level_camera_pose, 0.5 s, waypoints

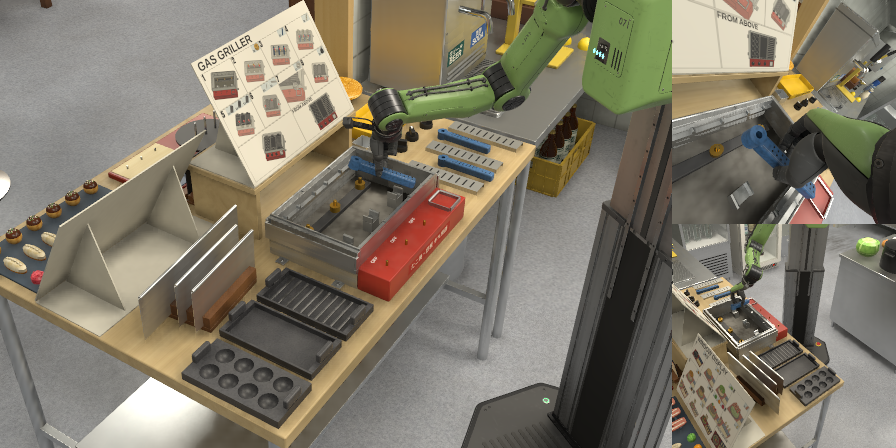R 100 1027 1585, -1 100 -7, 11 7 99, 17, tips 15 31 124, 23 63 125, 5 63 125, -10 43 56. Base. Camera 2008, 0 60 80, 100 0 0
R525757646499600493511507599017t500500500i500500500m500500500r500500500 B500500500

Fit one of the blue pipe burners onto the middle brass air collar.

R513763642502599489542509590002t502519494i499488496m501492496 B500500499
